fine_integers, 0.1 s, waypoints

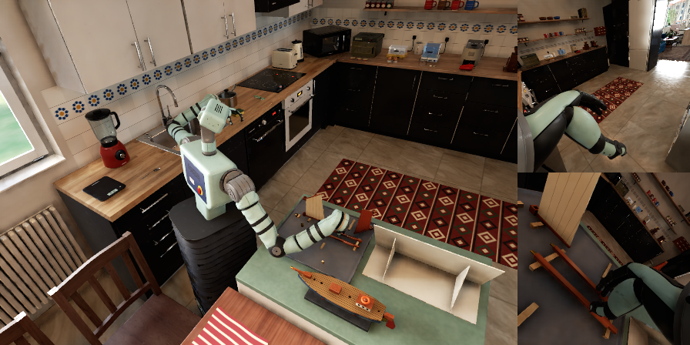R 389 -520 65, 0 0 -100, 93 37 0, 18, tips 13 24 104, 20 55 105, 5 54 106. L 403 402 299, 0 -57 -82, -100 0 0, 62, tips 13 -2 105, 20 -77 106, 5 -77 106. Base. Camera -430 -1172 1164, 42 69 -58, 82 -56 -7
38867,-51987,6545,-17595,-26003,12,1814,1304,2385,10429,1977,5479,10516,508,5439,10555,40272,40153,29856,18718,-18789,5902,6220,1294,-204,10456,1956,-7688,10572,506,-7680,10552,0,0,0

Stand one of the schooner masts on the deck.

39029,-52099,5739,-17591,-25961,-82,1832,1313,2355,10436,2050,5438,10512,507,5454,10562,40280,40140,29841,18717,-18793,5909,6252,1302,-154,10504,1955,-7702,10571,504,-7694,10553,-21,-42,14
